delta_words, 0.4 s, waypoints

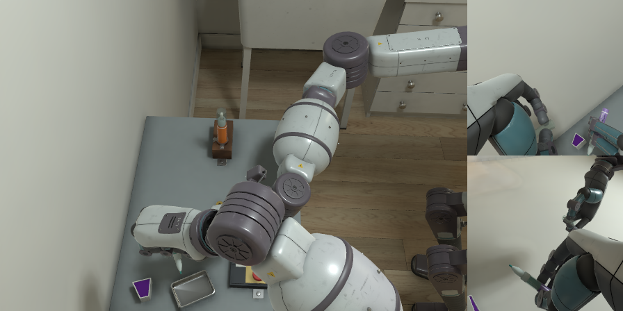R -116 909 454, -93 36 -8, -27 -80 -53, 9, tips 21 40 153, 30 70 153, 7 68 154. L -112 773 359, -9 99 5, 97 10 -22, 0, tips 28 -42 133, 31 -70 135, 9 -56 78. Base. Camera 1054, 0 81 59, 100 0 0

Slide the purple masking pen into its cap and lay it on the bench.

R right 59 up 10 away 64 tipnear 19 cw 15 tipright 6 close 9t503526491i499487495m500488494 L right 57 down 80 away 55 tipnear 2 ccw 7 tipright 4 close 1t503479487i500515492m500500500 B500500500
